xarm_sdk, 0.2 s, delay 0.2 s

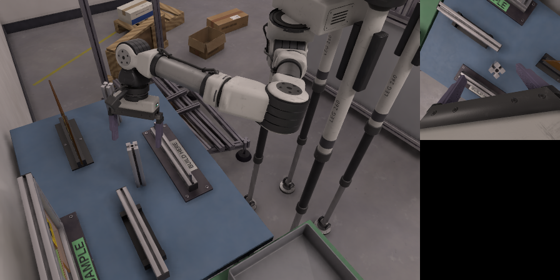R 731 11 198, 21 22 -95, 74 -67 1, 110. Base. Camera 867 624 823, -35 -59 -72, -87 50 1
arm.set_servo_cartesian([730.7, 11.2, 197.6, 179.7, -17.9, 47.9])
arm.set_gripper_position(850)
base.move(0.0, 0.0, 0.0)

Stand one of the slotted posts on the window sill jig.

arm.set_servo_cartesian([736.4, 5.1, 196.4, 179.4, -19.3, 49.0])
base.move(-0.2, 0.1, 0.0)
